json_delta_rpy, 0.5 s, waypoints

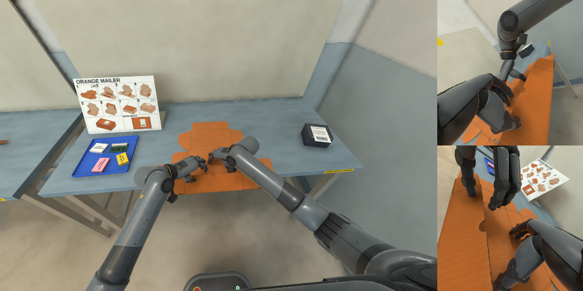R 572 -46 866, 3 2 -100, 63 77 3, 96, tips 17 -11 122, 29 106 123, 6 108 125, -18 107 121. L 500 51 921, 24 -28 -93, -61 71 -37, 42, tips 17 -18 123, 26 -77 125, 6 -77 124, -15 -77 121. Base. Camera 123 -7 1496, 68 -5 -73, -7 -100 0

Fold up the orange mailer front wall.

{"right": {"position": {"x": -0.7, "y": -0.2, "z": -17.3}, "rotation": {"roll": -0.5, "pitch": 1.6, "yaw": 0.1}, "grip": 0.92, "thumb": {"thumb_x": 1.8, "thumb_y": 3.8, "thumb_z": 0.8}, "index": {"index_x": -0.5, "index_y": -0.7, "index_z": 0.1}, "middle": {"middle_x": 0.0, "middle_y": 1.2, "middle_z": 0.5}, "ring": {"ring_x": 0.0, "ring_y": -0.1, "ring_z": 0.0}}, "left": {"position": {"x": 15.9, "y": 1.3, "z": -12.2}, "rotation": {"roll": 0.4, "pitch": 0.3, "yaw": -0.1}, "grip": 0.28, "thumb": {"thumb_x": -3.1, "thumb_y": -4.6, "thumb_z": -1.0}, "index": {"index_x": -0.1, "index_y": -0.1, "index_z": 0.0}, "middle": {"middle_x": 0.0, "middle_y": -0.7, "middle_z": 0.1}, "ring": {"ring_x": -0.4, "ring_y": -0.4, "ring_z": 0.0}}}
